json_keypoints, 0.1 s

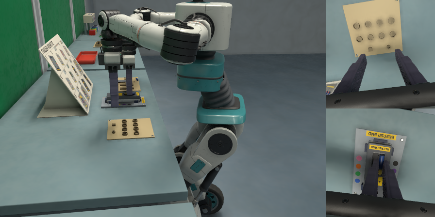R 339 98 855, 0 0 -100, -34 94 0, 9. L 301 374 918, 0 0 -100, -33 94 0, 64. Base. Camera -32 1239 1252, 18 -91 -37, -98 -19 2
{"right": {"points": [338.3, 98.2, 974.9, 343.4, 84.3, 854.9, 333.6, 111.8, 854.8]}, "left": {"points": [301.5, 374.2, 1038.1, 287.3, 413.4, 918.1, 315.0, 334.7, 918.1]}, "base": [0.0, 0.0, 0.000]}

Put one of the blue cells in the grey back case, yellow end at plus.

{"right": {"points": [338.3, 98.2, 972.9, 344.1, 81.8, 852.9, 332.9, 114.2, 852.8]}, "base": [0.0, 0.1, 0.000]}
